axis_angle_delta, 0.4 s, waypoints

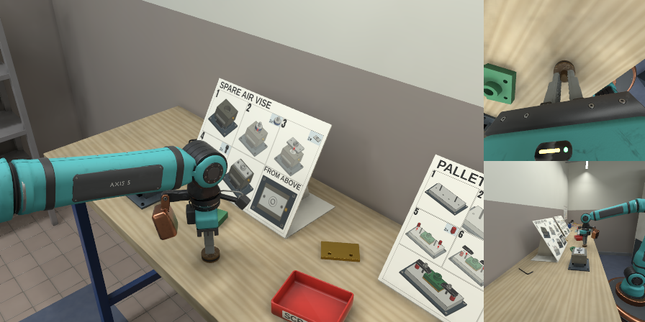R 490 -88 917, 1 0 -100, -66 -75 0, 15. Camera -73 -764 1678, 61 60 -52, 69 -72 -3

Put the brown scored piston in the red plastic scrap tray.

position: 0.0 -1.4 5.0; rotation: 0.20 0.84 0.50 0.8; gripper: 0.0
